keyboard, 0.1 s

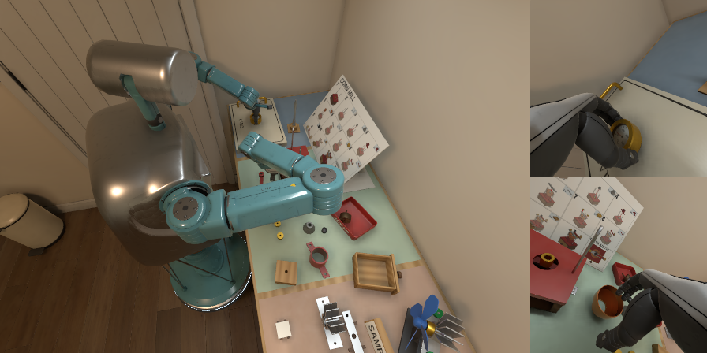R 46 758 515, 0 100 0, 98 0 -21, 72, tips 15 3 124, 21 90 125, 4 90 126. L -74 831 966, -1 100 0, 0 0 -100, 51, tips 16 -12 125, 21 -77 126, 4 -78 125. Base. Camera 1666, -3 81 59, 100 4 0

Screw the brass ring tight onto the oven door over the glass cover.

R> x1 L> s1 e11 x15
